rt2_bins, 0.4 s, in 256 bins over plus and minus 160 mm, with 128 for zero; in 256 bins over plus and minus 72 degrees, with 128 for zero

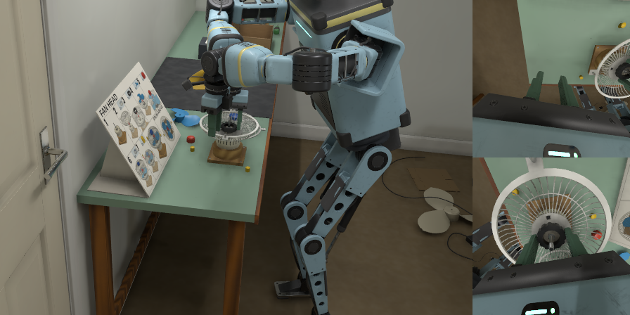R 379 49 117, 0 -1 -100, 97 -24 0, 53. L 464 259 207, 0 1 -100, -49 -87 -1, 31. Base. Camera 733 1821 991, -19 -86 -48, -98 18 6

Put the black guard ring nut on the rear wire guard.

0 128 127 128 128 128 70 156 128 128 128 128 128 128 183 128 128 128
